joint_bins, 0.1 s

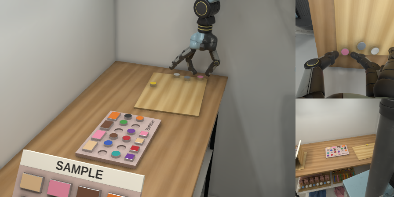R joints 49 40 6 117 -10 25 -25, 470 -404 50, -1 0 -100, 98 -18 -1, 34, tips 0 -30 176, 30 124 157, 0 28 178, -30 125 157. Torso joints 532. Camera 583 1146 694, 7 -89 -46, -100 -9 3

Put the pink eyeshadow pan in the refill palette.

127 130 127 128 128 126 129 58 128 128 128 128 128 128 128 128 128 128 128 128 128
